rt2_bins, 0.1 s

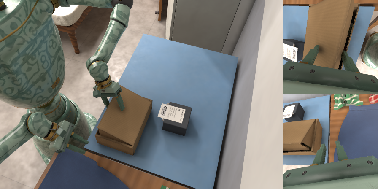R 404 -222 145, 73 12 -67, 18 -98 1, 30. L 439 3 124, 41 -24 -88, -91 0 -42, 67. Base. Camera 751 -496 1063, -20 53 -83, 94 35 0

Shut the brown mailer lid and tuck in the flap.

0 128 128 128 128 128 128 186 128 128 128 128 133 129 103 128 128 128
